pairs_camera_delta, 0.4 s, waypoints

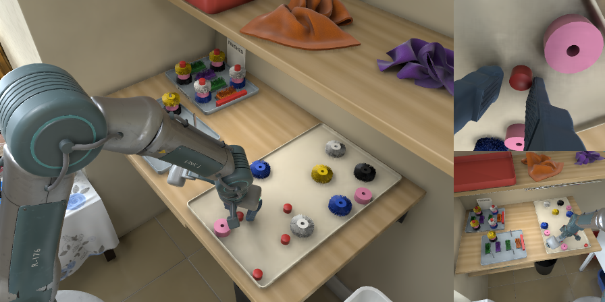R 23 150 977, 6 46 89, -95 -25 19, 29. Base. Camera 816, -1 -71 -70

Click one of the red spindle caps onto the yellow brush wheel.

position x=+0 y=+0 z=+0 rotation rx=-0.2 ry=-0.2 rz=-0.1 grip=-29 | base forward=+0 left=+0 turn_left=+0.0
